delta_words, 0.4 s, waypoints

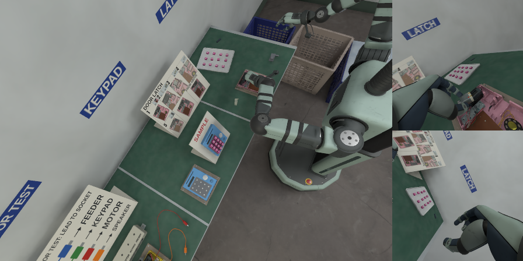R 315 859 922, -36 86 37, -86 -46 24, 20, tips 12 16 104, 13 62 106, 5 36 62, -9 34 55. L 144 1007 720, 4 89 44, 76 26 -59, 6, tips 13 -26 104, 13 -53 105, 5 -37 53, -8 -36 47. Base. Camera 1093, -17 91 37, 98 19 0

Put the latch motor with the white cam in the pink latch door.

R right 0 tipaway 0 close 1t500500500i500500500m500500500r500500500 L right 9 down 32 away 55 tipaway 2 ccw 12 tipright 11 close 6t501490497i502510497m500500500r500500500 B500500500
